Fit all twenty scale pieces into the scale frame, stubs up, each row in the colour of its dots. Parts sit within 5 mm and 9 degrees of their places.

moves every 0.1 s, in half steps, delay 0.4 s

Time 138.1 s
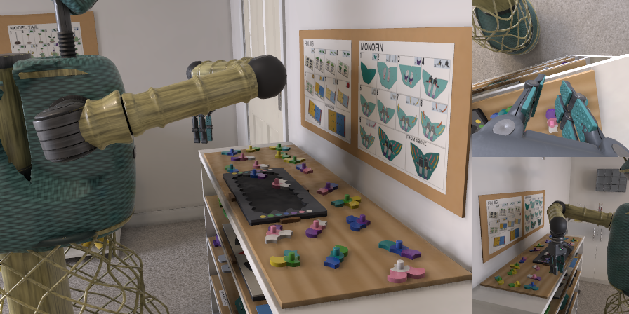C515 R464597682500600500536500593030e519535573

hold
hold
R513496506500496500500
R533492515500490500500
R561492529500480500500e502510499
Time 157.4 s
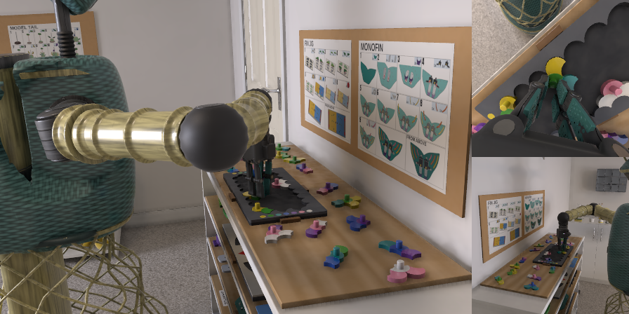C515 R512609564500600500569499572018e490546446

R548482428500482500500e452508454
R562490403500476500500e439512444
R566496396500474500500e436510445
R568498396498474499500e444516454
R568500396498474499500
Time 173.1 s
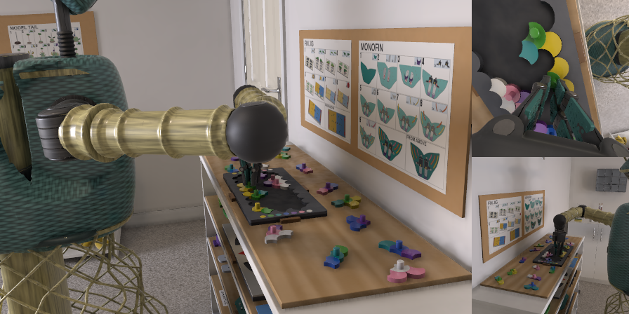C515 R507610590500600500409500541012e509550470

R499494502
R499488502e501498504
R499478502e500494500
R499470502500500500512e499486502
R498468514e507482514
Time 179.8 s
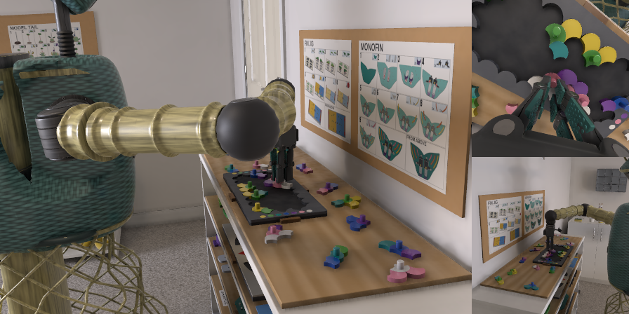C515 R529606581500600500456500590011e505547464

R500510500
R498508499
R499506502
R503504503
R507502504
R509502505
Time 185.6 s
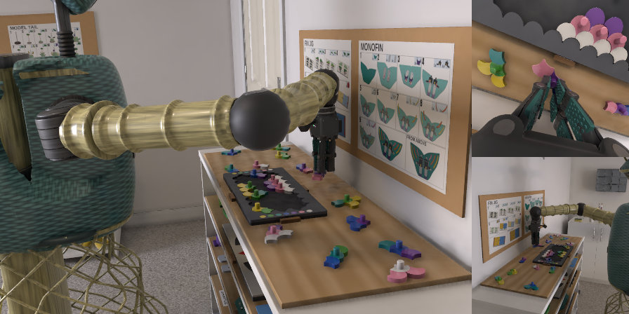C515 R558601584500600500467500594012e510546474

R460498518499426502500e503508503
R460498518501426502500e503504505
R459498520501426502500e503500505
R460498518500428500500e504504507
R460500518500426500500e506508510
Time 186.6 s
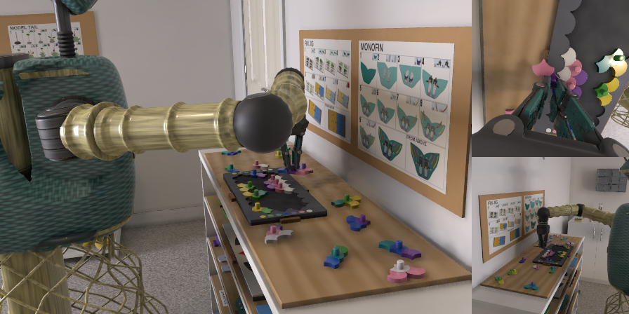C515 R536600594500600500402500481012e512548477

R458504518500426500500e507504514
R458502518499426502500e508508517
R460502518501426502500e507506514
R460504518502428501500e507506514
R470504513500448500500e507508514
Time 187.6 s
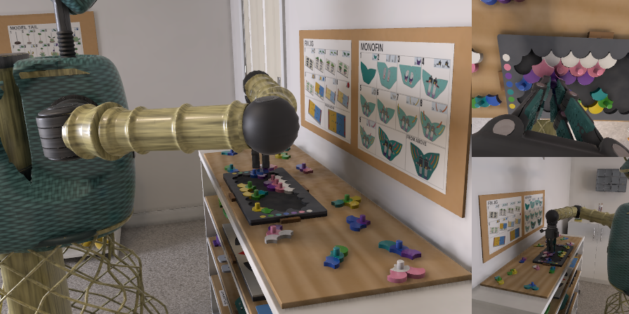C515 R514602604500600500497500400012e516550484

R500500500
hold
hold
R500504500
R500508500
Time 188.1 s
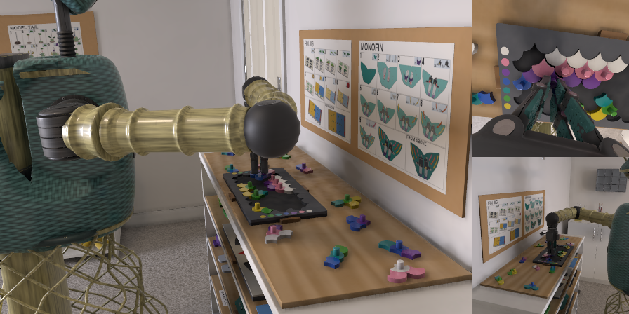C515 R513606604499600500502500400012e516552484

R500510500501502498500
R500510500
R500508500500500500500e500510500
R500506500e500510500
R500506500e500506500
R500506500500498500500e500504500
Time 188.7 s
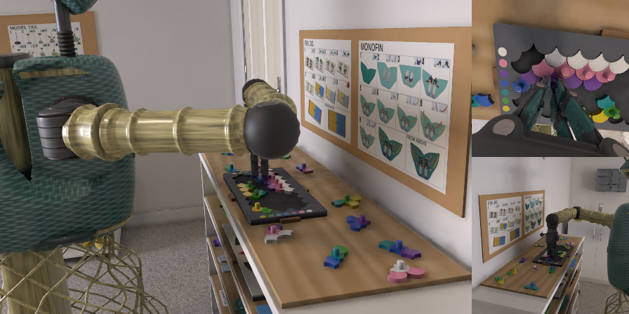C515 R513608604500600500501500400012e516553484

R499506502
hold
R500500500
hold
R500500500500500500510
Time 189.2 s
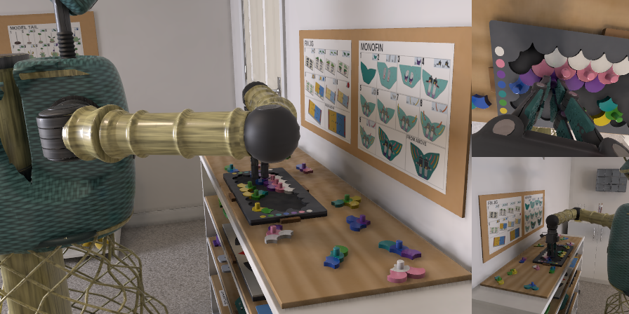C515 R513610604500600500502500400012e516554484

R499500502500500500506
hold
hold
R500498500
R500494500
R500486500
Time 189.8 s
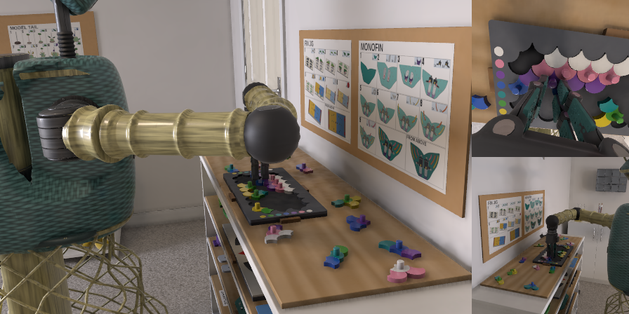C515 R513610604500600500502500400019e516555484

R500476500
R499470502500502500512e500486500
R496470515500508500500e506488516
R491474535500518500500e513486535
R483480570500538500500e526486573
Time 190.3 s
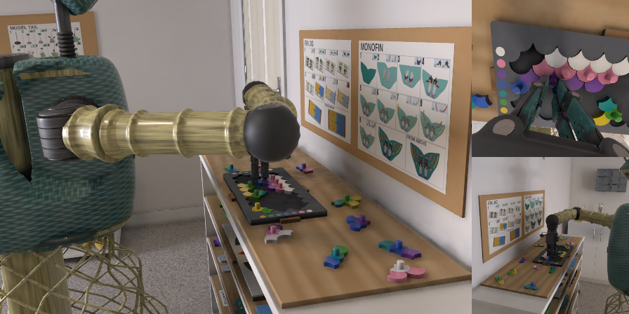C515 R513609604500600500502500400018e516554484

R476488603500556500500e534482604
R474494619500562500500e533482623
R472494619500564500500e527484623
R472494617500564500500e519480621
R472496619501564498500e513482622
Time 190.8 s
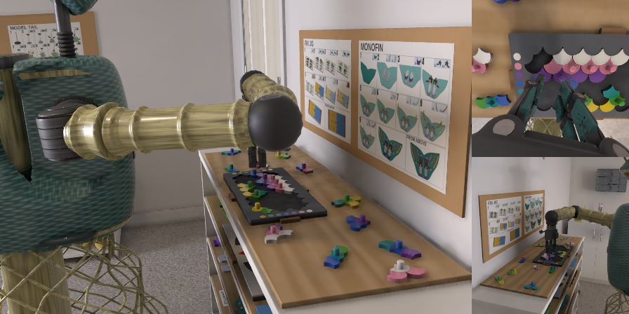C515 R512602609500600500491500400030e519550493

R472498619501564498500e506488622
R472500619501564498500e501490620
R472500619502566501500e494492623
R472502619502566499500e488488615
R472504617502564499500e481490615
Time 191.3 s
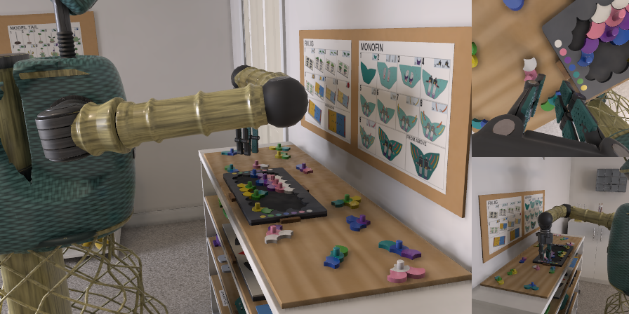C515 R505600644500600499432499427030e526544527

R472506617502564499500e476498618
R474514617501564498500e471502614
R475522614501562498500e466504609
R479526584502546499500e473506578
R489526547502526499500e485508539
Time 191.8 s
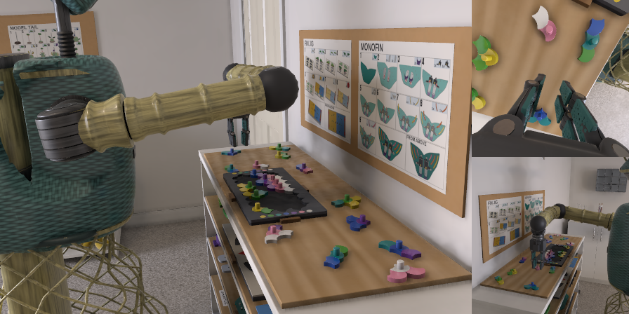C515 R497600677500600499402500479030e524542560

R498518516502512499500e496512514
Re502508499
hold
hold
R502510501
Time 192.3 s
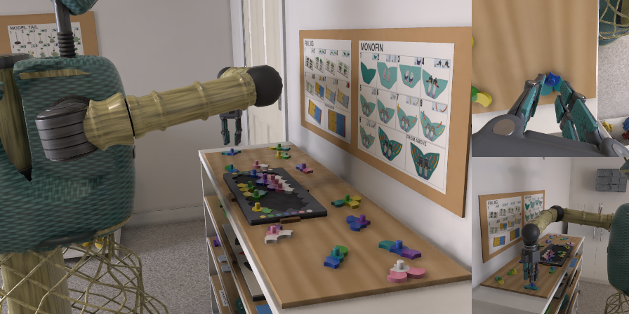C515 R491606702500600499404500526030e516543585

R503520503500498500500
R501524502
R500522500502500501492
R500514500
R500506500500500500473
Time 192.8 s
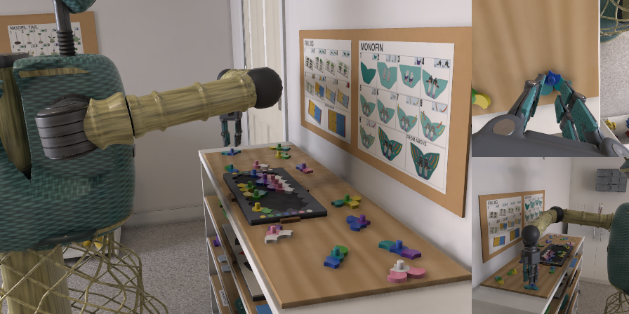C515 R492608702500600500404500528030e517544585

hold
R498502499
hold
R500500500
R500492500
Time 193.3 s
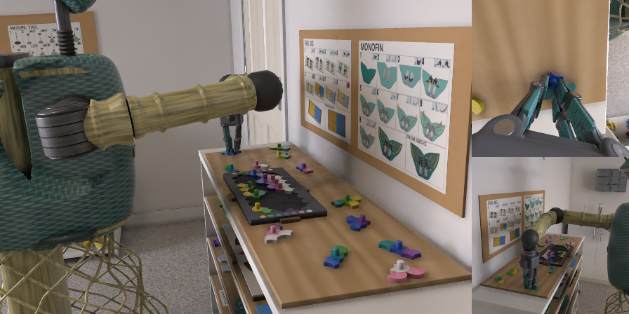C515 R492612703500600500404500527018e517546586

R500482500e501500498
R501470498
R501462496500498500500
R502456484500492500500
R506460464500484500500e511484466
R511474430499468502500e522494435
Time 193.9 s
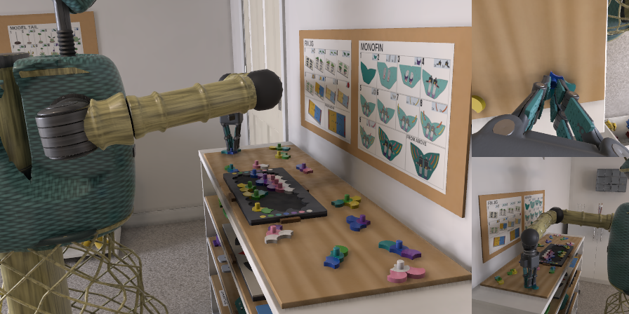C515 R492610703500600500404500527012e517546586

R516486403499454502500e529498408
R518490389499450502500e530506396
R519492385498448499500e526504389
R518498387498446499500e521508394
R518498389498448501500e515506390
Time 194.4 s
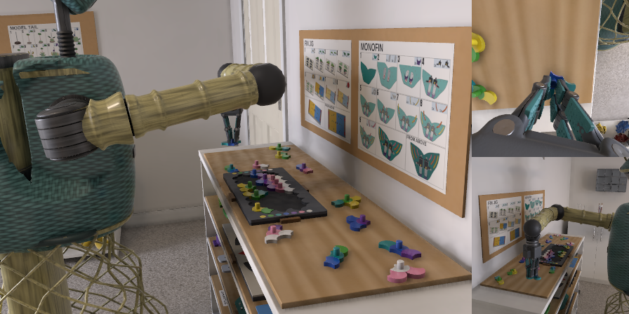C515 R493601694500600500401500514012e519541577

R518498387498448501500e510506387
R518500387498446501500e504510385
R518500387498446501500e500514386
R518502387498448501500e495516382
R518504387498448499500e488514385
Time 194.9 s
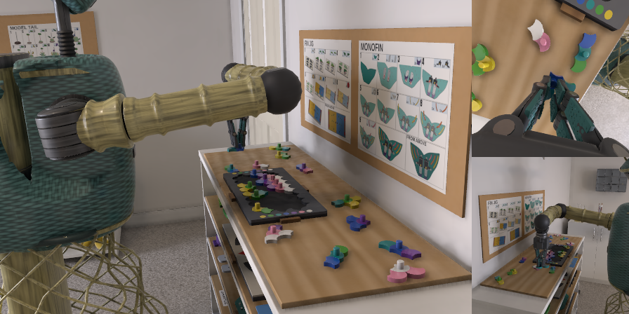C515 R498599664500600501406501465012e526542546

R518508387498446499500e481516385
R518508387498446501500e476516384
R517508393498450501500e471514386
R512508425500464500500e475512423
R507510460498480499500e487512455
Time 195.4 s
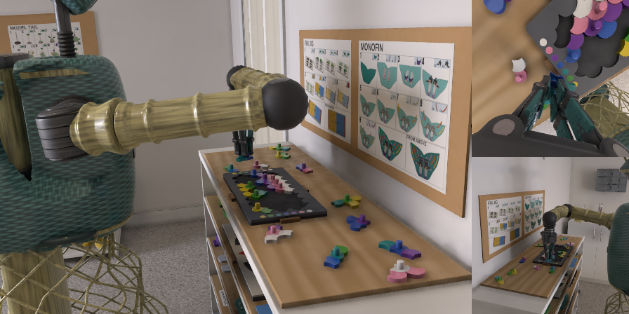C515 R502599636500600501431501428012e524546514

R504520485
R501528496
R500518500
hold
hold
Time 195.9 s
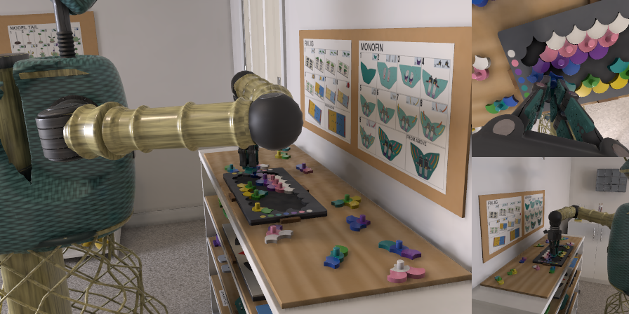C515 R506602609500600501467501406012e518550490

R500500500
R502506501500498500500
R502510501500496500500
R501510502
R499508502
R500508500
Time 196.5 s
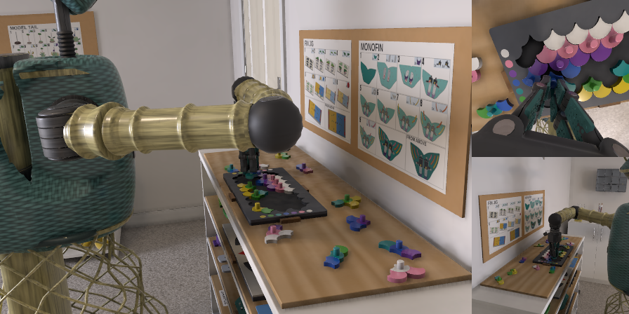C515 R506606609500600500468500405012e518551490

R500506500
R503504503502502501500
R507504504
R508504502500502500500e501512504
R504504501e501508504
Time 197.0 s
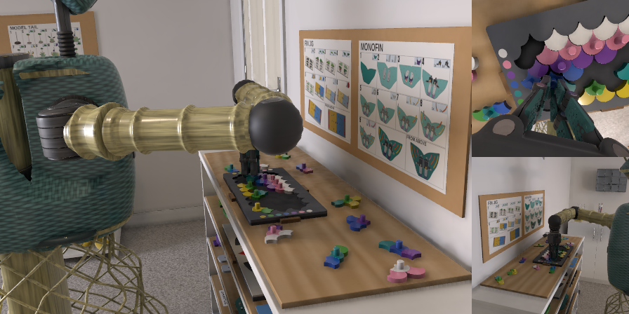C515 R506609609500600500469500405012e518552490

hold
hold
R498500501
hold
hold
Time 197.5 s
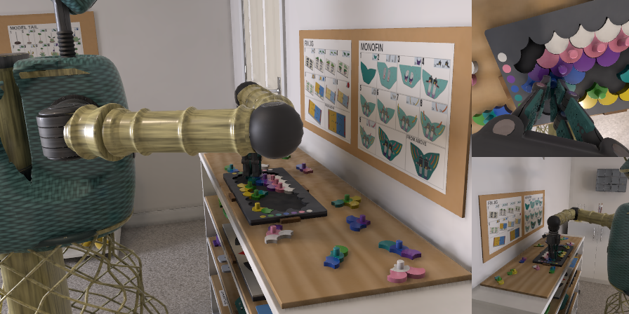C515 R508610609500600500468500405012e518554490

hold
R500500500500500500510
R500500500500500500506
hold
hold
R500496500
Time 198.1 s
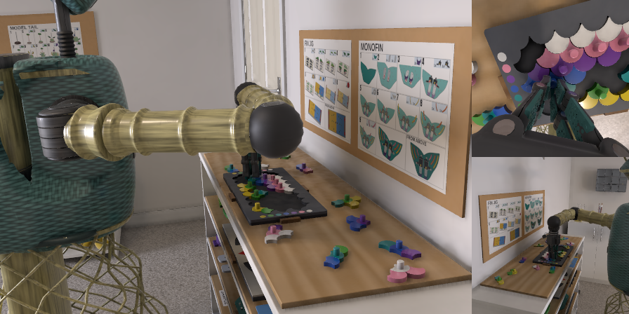C515 R508610609500600500468500405012e518554490

R500490500
R500484500
R499474502
R500468506500502500512e502488509
R501470521500510500500
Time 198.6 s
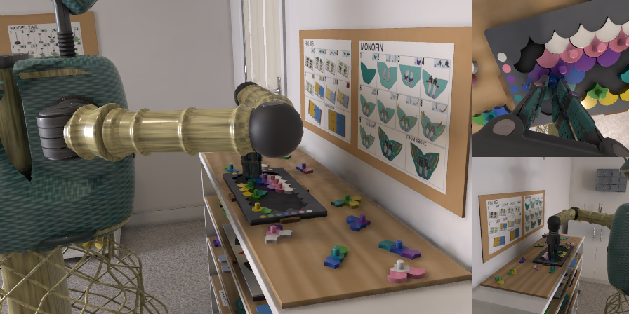C515 R508610609500600500468500405018e518554490

R503478542500522500500
R504484578500538500500e524486581
R505492605498550499500e529490607
R506498616500556500500e524488616
R506502616500558500500e519490615
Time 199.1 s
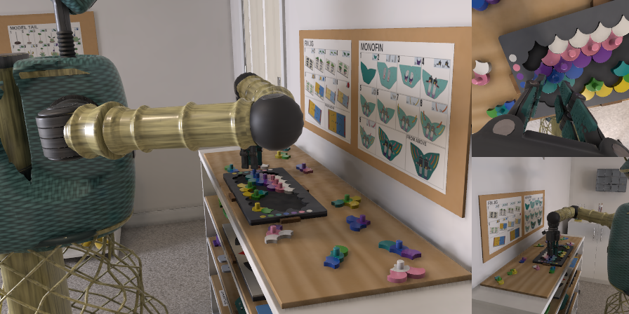C515 R508603612500600500463500407030e519550492

R506510614501556498500e513494611
R505520603501550498500e508504600
R503526571502536499500e504514569
R503526536502520499500
R501516511
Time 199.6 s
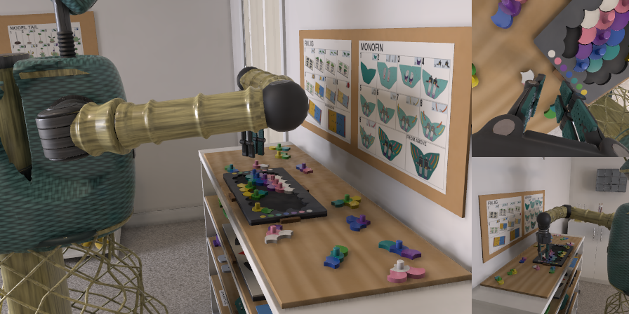C515 R510601641499600499423499436030e525547519

hold
R500500500
hold
R500502500
R500510500
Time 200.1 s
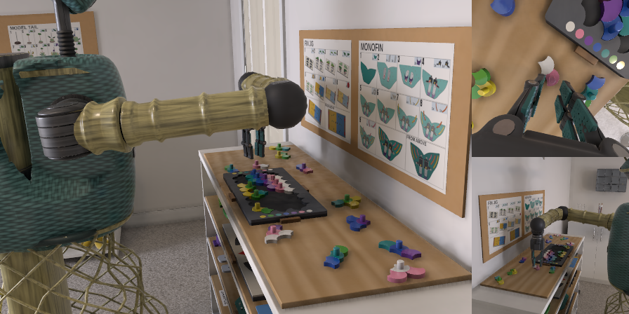C515 R511607654500600500411500455030e527548536

R500518500
R500522500
R500520500500500500492
R500514500
R500506500
Re500506500
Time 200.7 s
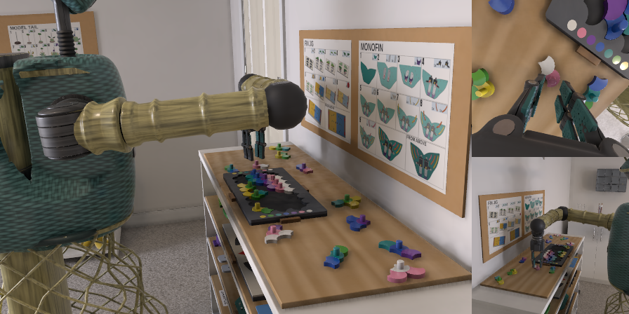C515 R511608654500600500411500455030e527549536

R500500500500500500478
hold
hold
hold
R498498499
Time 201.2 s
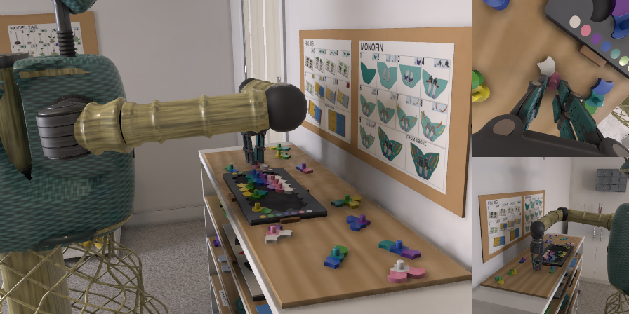C515 R511612654500600500411500455022e527551536

R498490499
R500478500
R499466502e499488502
R501460496
R505462483500504500500
R509468459500508500500e497482458
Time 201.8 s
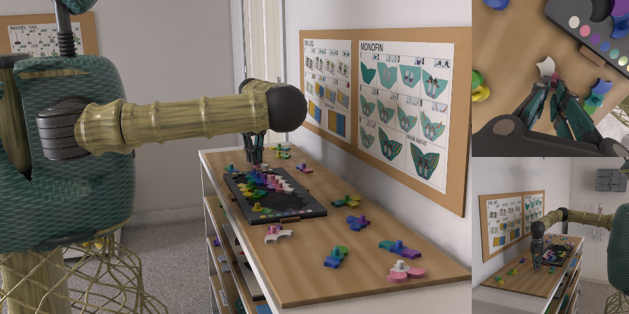C515 R511612654500600500411500455012e527550535

R518480426500512500500e495496426
R525492401499516502500e491498396
R527500391499518502500e486504391
R525504401498516499500e484504400
R518506434498512499500e487502434
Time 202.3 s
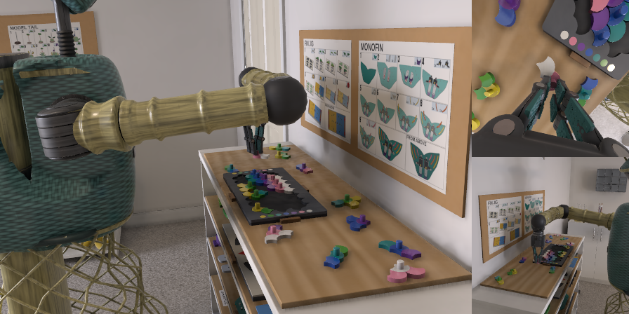C515 R512602650500600500409500458012e526545531

R509510467e493504465
R503522488e498510491
R501528498e501516496
R500518500500502500500
hold
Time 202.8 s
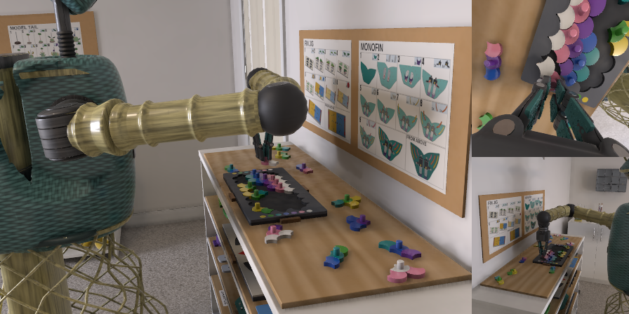C515 R518601625500600501404500471012e523546505

hold
hold
hold
R498504499
R498510499
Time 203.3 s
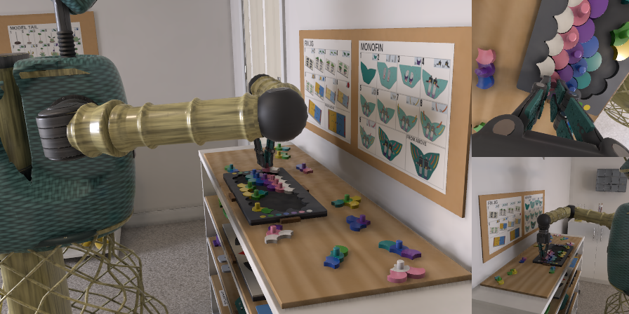C515 R518606623500600500404500472012e522549503

R500512500
R500510500
R500508500
R500506500
R499506502
R498508501
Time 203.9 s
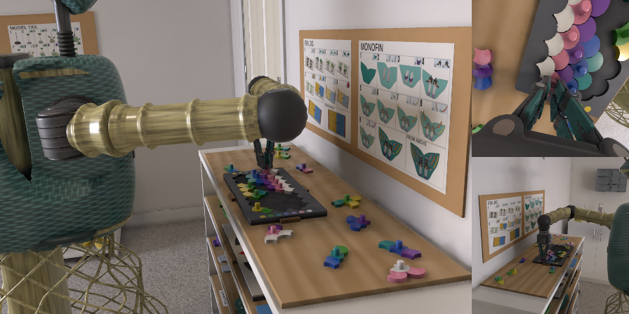C515 R518607623500600500404500472012e522549503

hold
hold
R500500500500500500510
R500500500500500500506
hold
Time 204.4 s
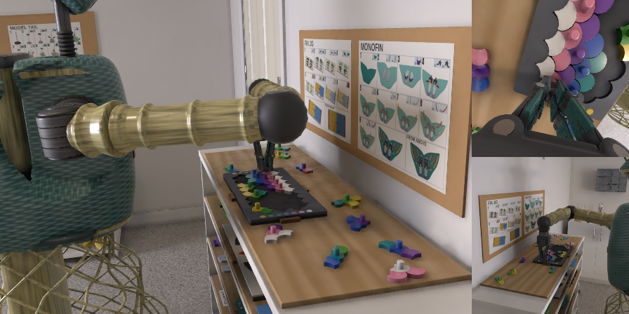C515 R518610623500600500404500472012e522550504

R500494500
R499488502
R499480502e500496500
R500472500500500500512e499494502
R503468511500502500500
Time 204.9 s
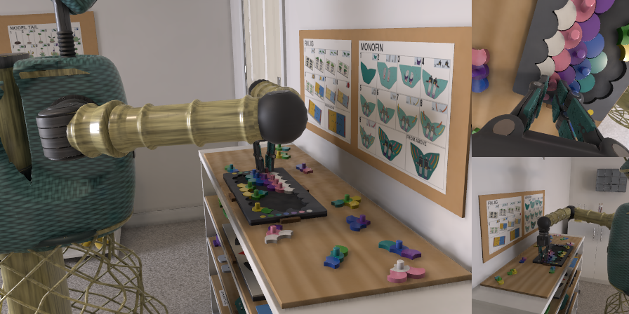C515 R518610623500600500404500472018e522550503

R507470529500504500500
R515476560500510500500e511486559
R524486596500516500500e516492593
R530494618500518500500e516494618
R531496622500518500500e511494621
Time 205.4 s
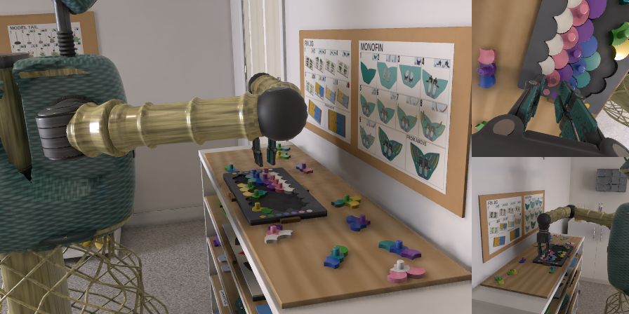C515 R518605623500600500404500472028e523548504

R530498620501520498500e504498621
R530500620501520498500e499502620
R530510620501520498500e493504618
R530520620501520498500e487506619
R523526597503516497500e486512596
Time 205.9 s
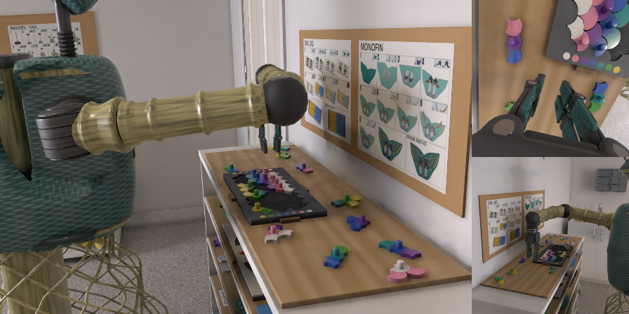C515 R525600646499600500401499484030e526545530

R515530558503510497500e492520554
R508522525
R502510507
hold
hold
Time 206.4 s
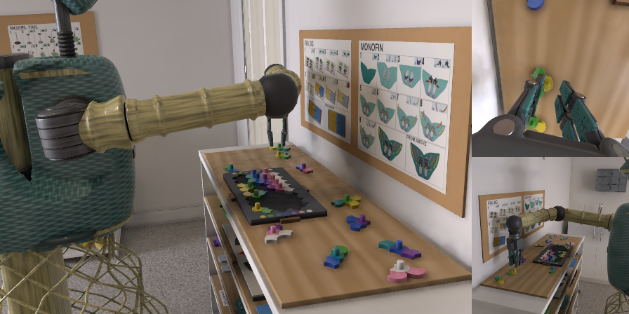C515 R533604680499600499400499504030e524546561

R501502498
R501508498
R500516500
R500522500500502500500
R500522500500502500492
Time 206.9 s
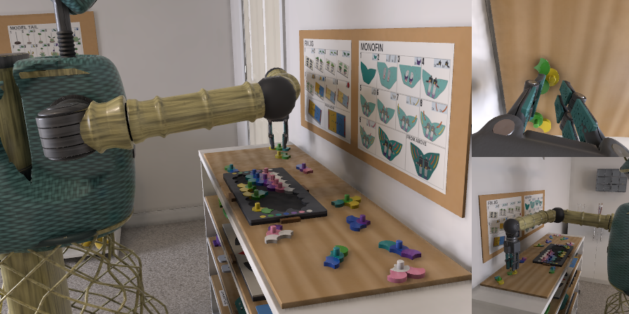C515 R534607684500600500400500506030e523548564

R500514500500500500500
R500506500
R500502500
R500502500500500500478
R500500500
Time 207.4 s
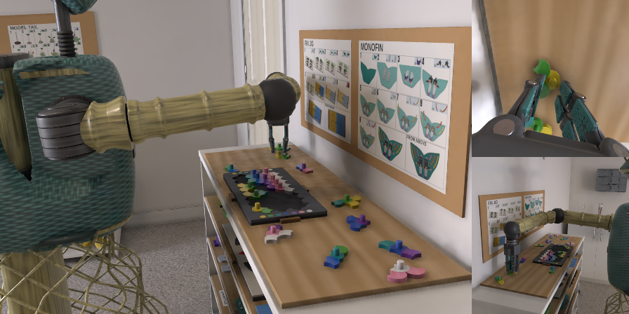C515 R535611684500600500400500507030e524550564

hold
hold
R498498499
R498490499e501504498
R500480500
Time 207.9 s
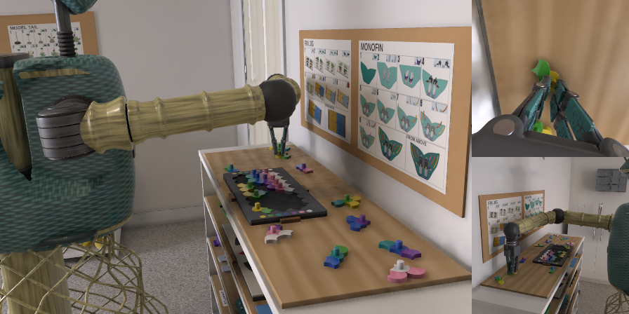C515 R535612684500600500400500507012e524550564

R500470500
R498462499
R491460487
R484462469e505484466
R469474440e510492439
R455486415e512492416
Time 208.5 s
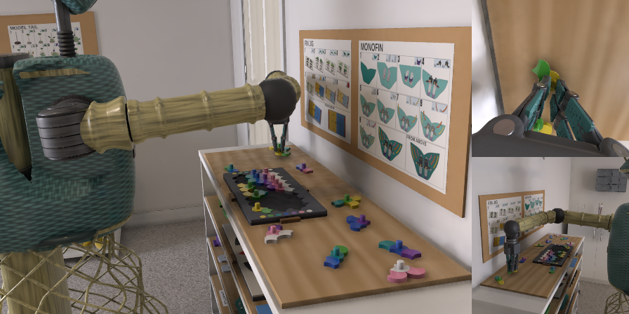C515 R535608684500600500400500507011e524549564

R450492403e511494408
R448494401e506494408
R448496403e502492407
R448496403e499498411
R448498403e496502414
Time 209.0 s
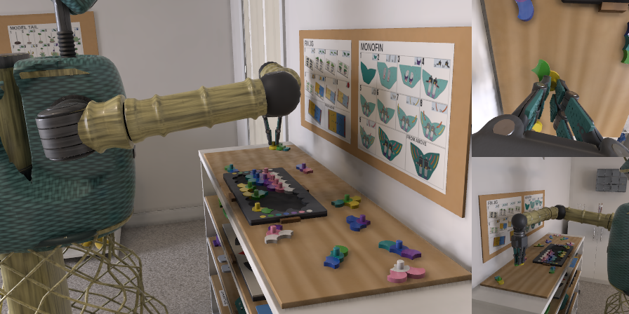C515 R528600671501600501400501507011e525544551

R448502403e492500413
R448504403e489500410
R448504403e485500409
R448506403e482504412
R450508408e481508418
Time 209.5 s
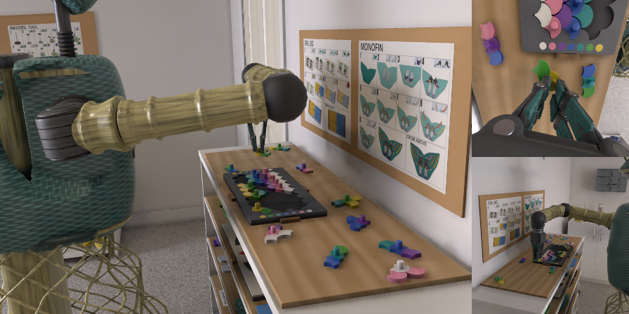C515 R513599645501600501400501507011e526543525

R464510434
R481512464
R491522487
R499528498
R500520500
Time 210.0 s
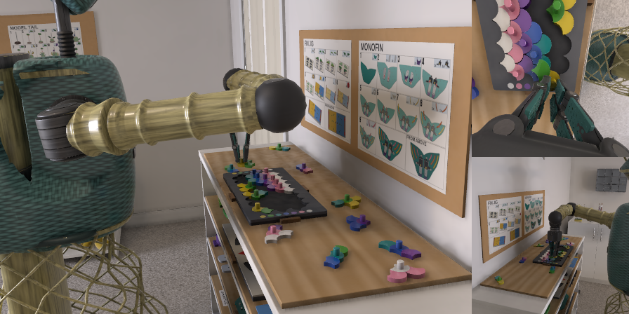C515 R499601619501600501400501507011e521544501

hold
hold
hold
R500504500e501508498
R498508499e501510498
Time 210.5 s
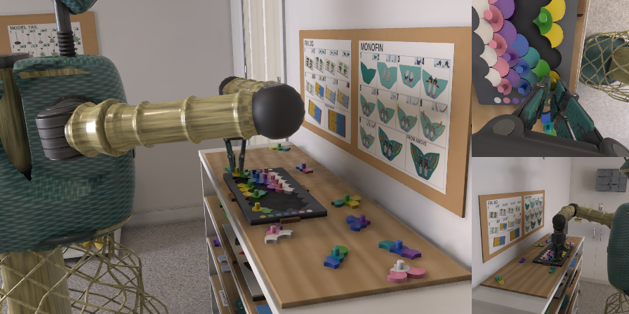C515 R496606614500600500400500507011e520546496

R498510499e501510498
R500510500
R500508500
R499508502
R499508502
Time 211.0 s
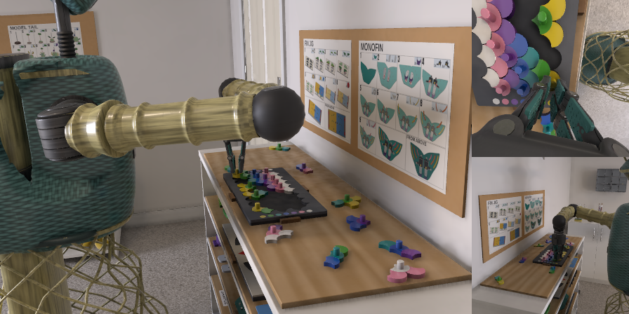C515 R496607614500600500400500507011e520547496

R499508502
R500504500
hold
hold
hold
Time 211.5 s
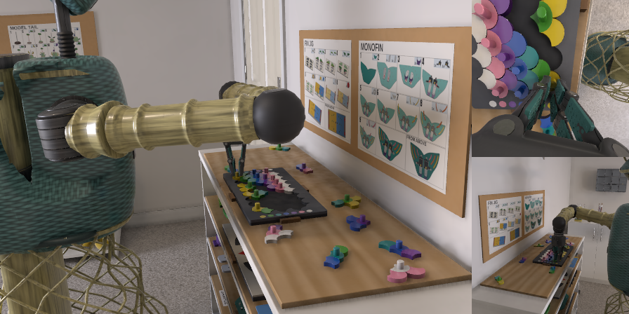C515 R496610614500600500400500507011e520548497

R500500500500500500510
R500500500500500500506
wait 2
R499496502
R499490502
R500480500
